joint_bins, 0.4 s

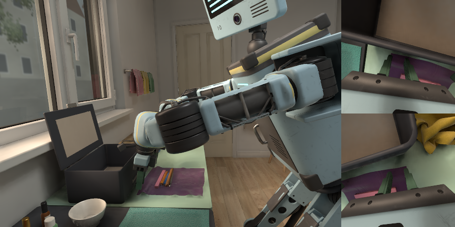R joints 103 25 -97 93 65 -74 -104, 544 -98 36, 22 0 -98, -5 -100 -1, 32. L joints 102 25 -94 91 65 -75 -107, 553 99 36, 21 0 -98, 4 -100 1, 32. Torso joints 410. Base. Camera 332 792 389, 13 -98 -14, -99 -13 -5

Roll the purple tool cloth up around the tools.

123 125 126 120 125 133 123 74 124 126 125 122 124 135 118 75 128 128 128 128
